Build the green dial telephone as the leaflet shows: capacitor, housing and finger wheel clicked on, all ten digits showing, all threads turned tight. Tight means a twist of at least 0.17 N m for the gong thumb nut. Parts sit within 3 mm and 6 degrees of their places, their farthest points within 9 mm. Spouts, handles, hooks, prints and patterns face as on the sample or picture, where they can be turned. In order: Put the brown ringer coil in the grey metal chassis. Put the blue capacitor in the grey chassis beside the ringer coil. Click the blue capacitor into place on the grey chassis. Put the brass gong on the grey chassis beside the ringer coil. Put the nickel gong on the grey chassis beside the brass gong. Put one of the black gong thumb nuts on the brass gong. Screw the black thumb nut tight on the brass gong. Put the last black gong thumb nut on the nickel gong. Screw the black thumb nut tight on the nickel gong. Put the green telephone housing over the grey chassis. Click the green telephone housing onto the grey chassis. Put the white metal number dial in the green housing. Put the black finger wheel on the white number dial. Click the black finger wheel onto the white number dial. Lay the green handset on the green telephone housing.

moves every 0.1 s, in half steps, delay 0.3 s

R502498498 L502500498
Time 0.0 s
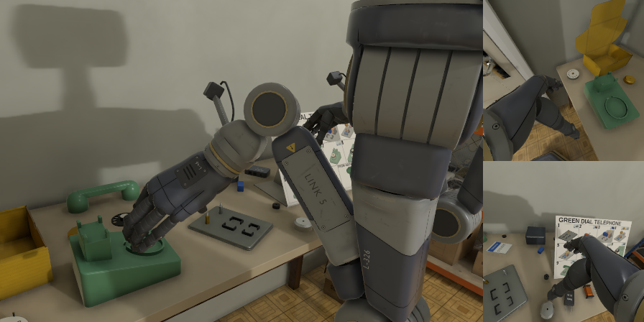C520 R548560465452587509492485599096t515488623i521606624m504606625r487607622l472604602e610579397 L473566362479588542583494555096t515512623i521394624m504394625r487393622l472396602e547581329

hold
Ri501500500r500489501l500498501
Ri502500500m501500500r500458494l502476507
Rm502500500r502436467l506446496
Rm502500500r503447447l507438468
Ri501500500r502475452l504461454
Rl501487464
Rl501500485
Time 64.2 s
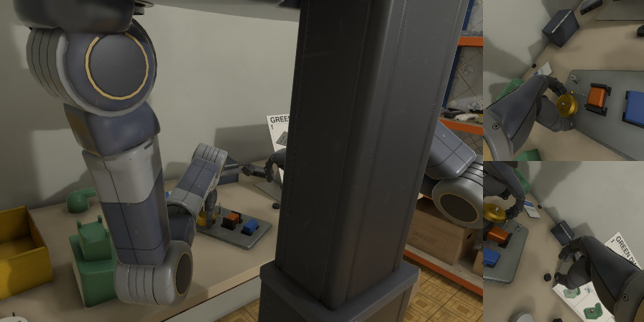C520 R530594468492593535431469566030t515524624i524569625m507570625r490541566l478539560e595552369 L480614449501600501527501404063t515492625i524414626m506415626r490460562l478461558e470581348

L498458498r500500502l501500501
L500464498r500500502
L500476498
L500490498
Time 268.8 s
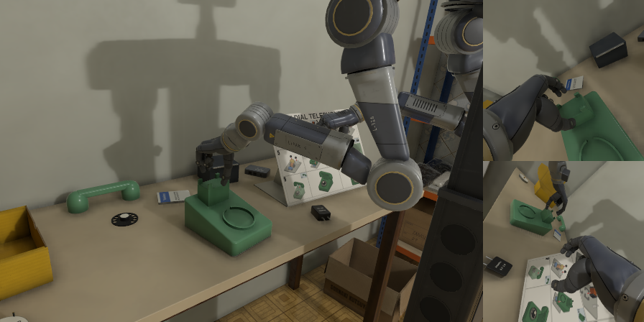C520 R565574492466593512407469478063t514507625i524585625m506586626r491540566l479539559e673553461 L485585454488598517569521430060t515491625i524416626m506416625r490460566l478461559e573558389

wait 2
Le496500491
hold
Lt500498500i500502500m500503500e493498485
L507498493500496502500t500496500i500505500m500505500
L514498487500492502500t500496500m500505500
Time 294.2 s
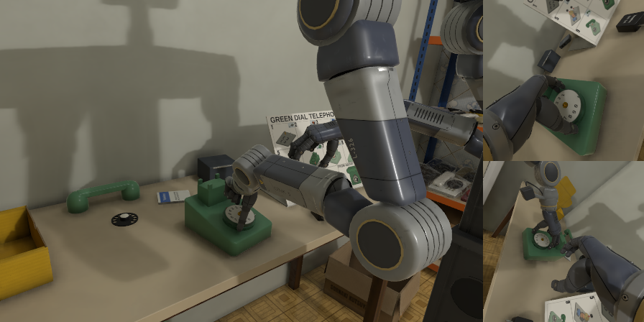C520 R546574453466593512407469478063t514507625i524585625m506586626r491540566l479539559e654553422 L503603436484597517499517401087t515504625i524402626m506402625r490461563l478460558e550554337

L507462493
L505470495r500499501
L502482498r500499501
L500494498
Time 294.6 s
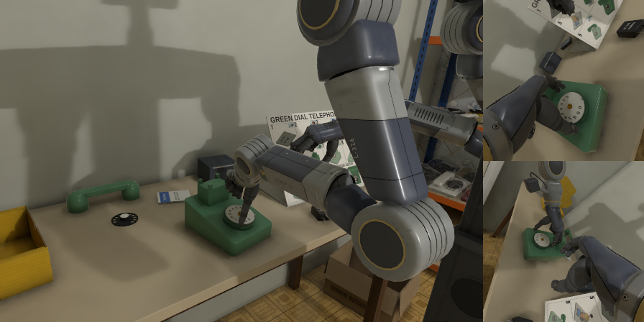C520 R546574453466593512407469478063t514507625i524585625m506586626r491540566l479539559e654553422 L504597435484598516499516401088t515505625i524402626m506402625r490461565l478461559e551554337

hold
hold
hold
hold
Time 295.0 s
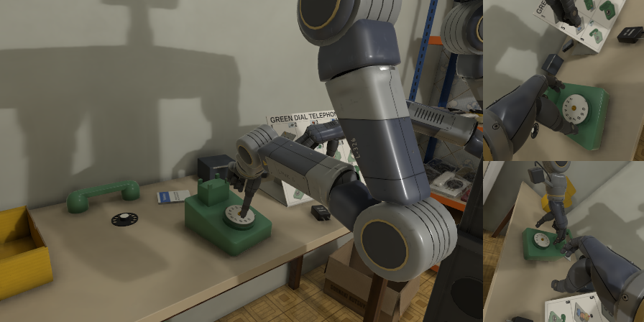C520 R546574453466593512407469478063t514507625i524585625m506586626r491540566l479539559e654553422 L505593434485598515499515401088t515505625i524402626m506402625r490460566l478461559e551554336

L498476498t500493500i500507500m500507500
L488454502502498502500t500489500i500511500m500512500
L457456508506494501500t500489500i500511500m500512500
L426468516509492502500t500490500i500511500m500512500
L408476519509490502500t500490500i500511500m500512500
L402482520511488502500t500490500i500510500m500505500
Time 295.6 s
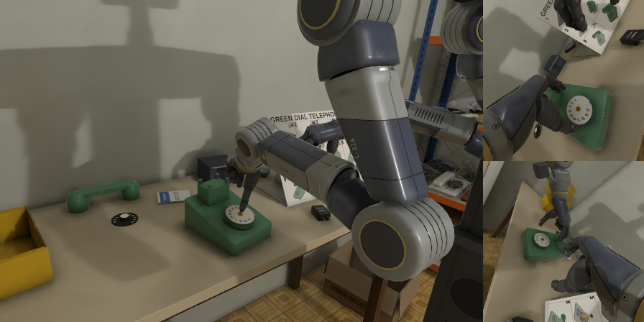C520 R546574453466593512407469478063t514507625i524585625m506586626r491540566l479539559e654553422 L503588435484597516499516401076t515499625i524408626m506408625r490460566l478461559e550554337

L400488522511486502500t500492500i500505500m500505500
L402494520506486501500t500498500i500503500
L402504520504486497500t500498500
L402514522499486496500t500496499i500504499m500503499r500500499l501500500
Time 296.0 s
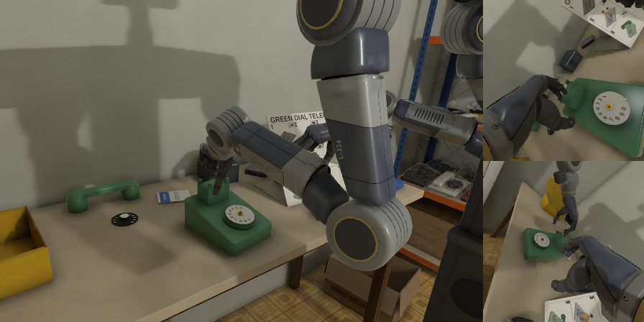C520 R546574453466593512407469478063t514507625i524585625m506586626r491540566l479539559e654553422 L484582439481596522507523403050t515487625i524422626m506422626r490460566l478461559e544560350

L405524524495486493500t500498500i500501500m500501500r499500500
L406532521492486489500r499500500
L410542521488486488500t500501500i500498500r500500501
L412548520485486486500
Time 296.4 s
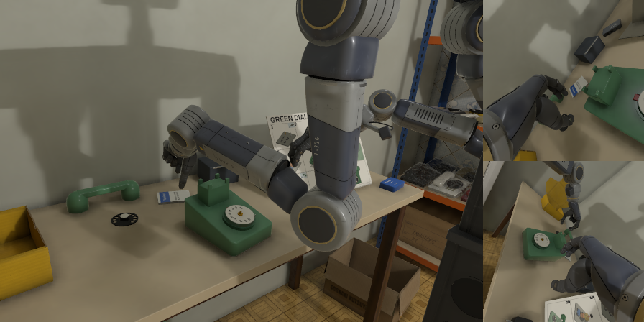C520 R546574453466593512407469478063t514507625i524585625m506586626r491540566l479539559e654553422 L462583444481596522517525405043t515482625i524425625m506424625r490460566l478460559e533562365

L414550520485486486500
L416550519485486486500
L424558518487488486500
L438564516490490490500
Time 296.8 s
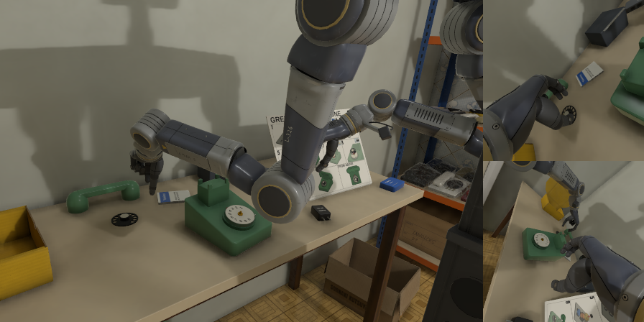C520 R546574453466593512407469478063t514507625i524585625m506586626r491540566l479539559e654553422 L439594450490599510531513406042t515482624i524425625m506425625r490460567l479460559e513558385

L465558507493494495500
L490546500r500500499
L502526498
L504506499
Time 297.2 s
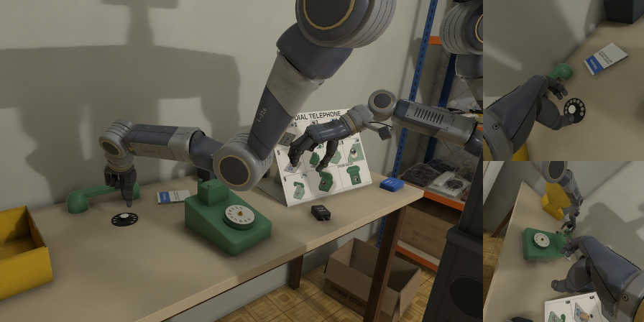C520 R546574453466593512407469478063t514507625i524585625m506586626r491540566l479539559e654553422 L424608453500600501539501408042t515482624i524425625m506425625r490460567l479460559e498549393

hold
hold
hold
L502512498t500498500m500501500
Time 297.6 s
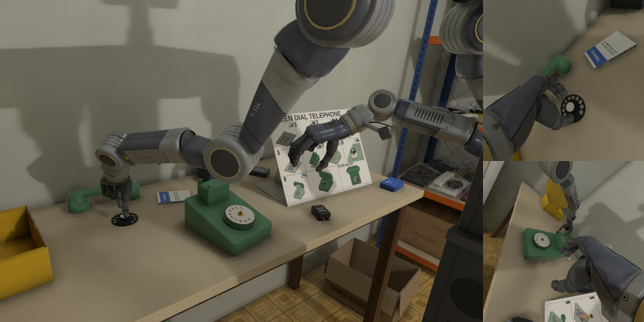C520 R546574453466593512407469478063t514507625i524585625m506586626r491540566l479539559e654553422 L423613453500600500539500408042t515482624i524425625m506425625r490460566l479461559e498548393

L501524496t500493499i499503500m500503499r500500499l500500499
L499524496t500498500i500501500m500501500r500499500l500501500
L502518498t500494499i500503500m500503499r500500499l500500499
L502510498t500502500i500501500m501500500r500500501l500500501
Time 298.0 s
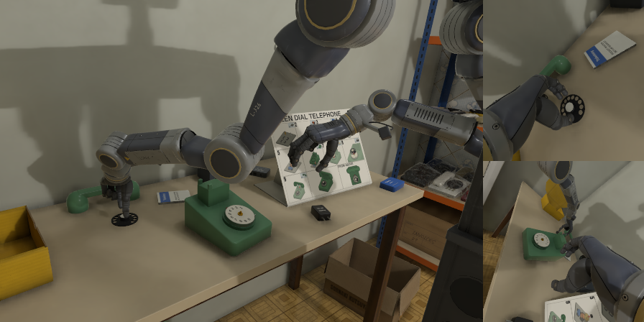C520 R546574453466593512407469478063t514507625i524585625m506586626r491540566l479539559e654553422 L423615453500600500539500408041t515481624i524425625m506425625r490460566l479461559e497548393

hold
Lt500503501m500499501
Lt500498501i500503501m500503501
Lt500490500i500511500m500512500
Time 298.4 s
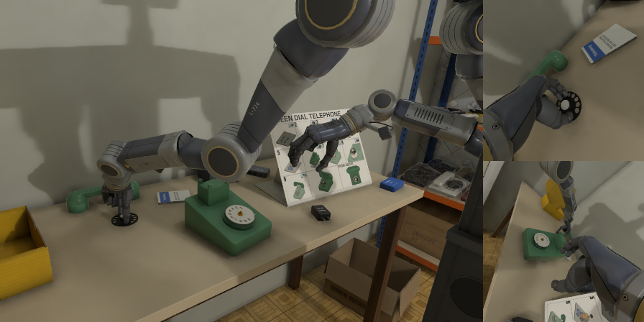C520 R546574453466593512407469478063t514507625i524585625m506586626r491540566l479539559e654553422 L423618453500600500539500408035t515477624i524427625m506427625r490460566l479461559e497548393

Lt500489500i500512500m500512500
Lt500496499i500503499m500502499
Lt501493498i500501499m499502498r500500498l500500498
Lt501488496i499502498m499504497r500500497l501500497
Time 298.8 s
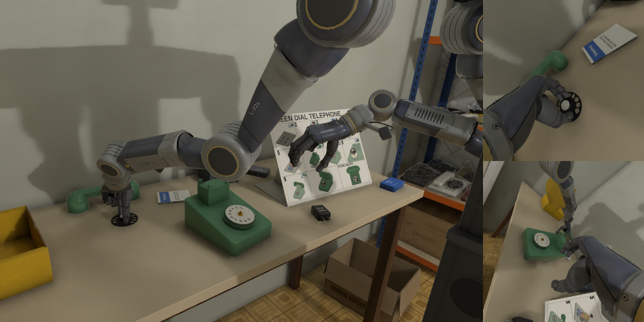C520 R546574453466593512407469478063t514507625i524585625m506586626r491540566l479539559e654553422 L423618453500600500539500408023t515473625i524435626m507434626r490460566l479461560e496548393

Li499504499
Li499505499m500506498r500500497l501499497
Lr500500497
Ll500500498
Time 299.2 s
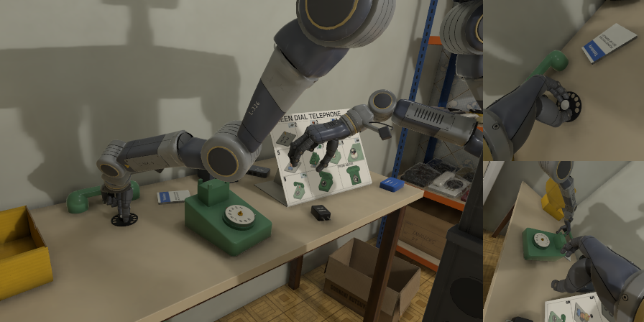C520 R546574453466593512407469478063t514507625i524585625m506586626r491540566l479539559e654553422 L423618453500600500539500408022t515471623i523435625m506434625r490460564l479461557e496548393

Lt500490498i499505499r500500497l500500498
L504498497
L504478497500498500500r500499497l500499498
L505456495502496502500
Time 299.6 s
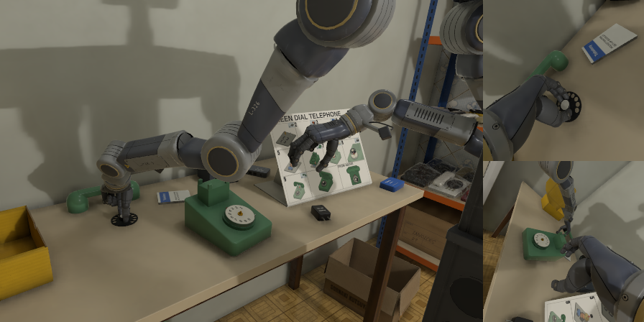C520 R546574453466593512407469478063t514507625i524585625m506586626r491540566l479539559e654553422 L423618453500600500539500408021t515471624i523435625m506434625r490460561l479460555e497548393

L512448486507488507500r500499498l500499498
L521454472512480510500
L526460465514474512500r499499498l500499498
L526464465517472513500
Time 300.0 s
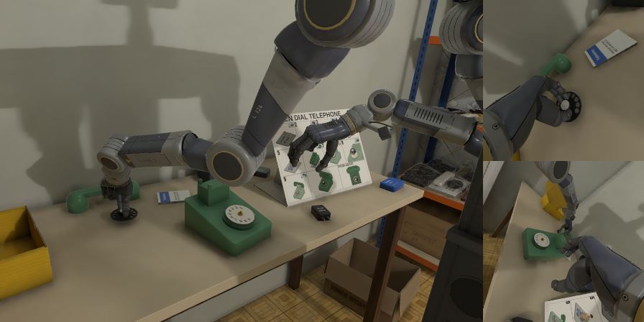C520 R546574453466593512407470478063t514507625i524585625m506586626r491540566l479539559e654553422 L424611452497600503544504410021t515471624i523435625m506434625r490459558l479459553e502552391

L526468463517472513500
L526468463514470512500r500498499
L526466463512470508500
L527464460511470504500
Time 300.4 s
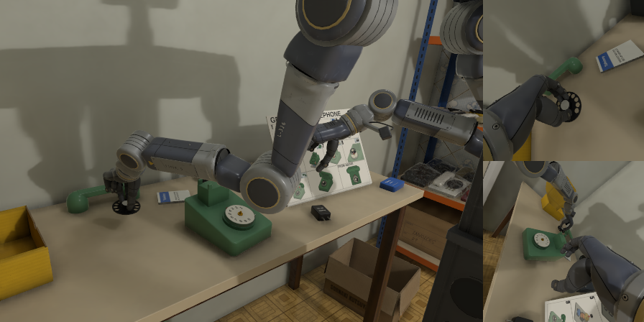C520 R546574453466593512407469478063t514507625i524585625m506586626r491540566l479539559e654553422 L429603444486598513560519422021t515471624i523435625m506434625r490458556l478458551e519560381

L527462458510468500500
L527460458507466495500
L527462460504468489500
L526464463501470484500
